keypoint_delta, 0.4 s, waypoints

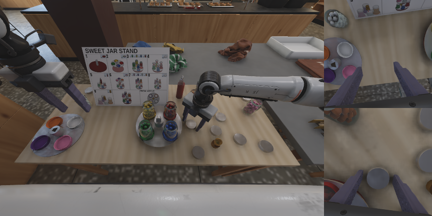R 148 484 269, -1 100 0, 71 0 -70, 72. L -315 311 236, 0 100 0, 100 0 0, 76. Base. Head 0 53. Camera 500, 0 80 60, 100 0 0

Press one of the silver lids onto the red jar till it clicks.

R499499500522501479480500521 L500500498500500504500500503 B499500500 E497498
